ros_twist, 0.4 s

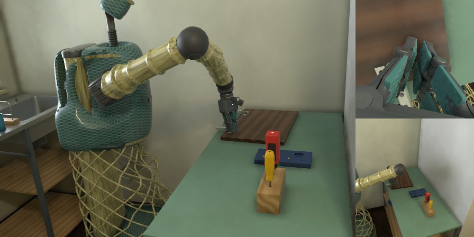R 603 -35 47, 11 -11 -99, -70 -71 0, 8. Base. Camera 719 -1739 702, -21 92 -32, 98 18 -9

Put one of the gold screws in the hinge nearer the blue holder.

twist: {linear: {x: 0.000, y: 0.000, z: 0.000}, angular: {x: 0.00, y: 0.00, z: 0.00}}
gripper: {position: 0.023}
cmd_vel: {linear: {x: 0.000, y: 0.000}, angular: {z: 0.000}}
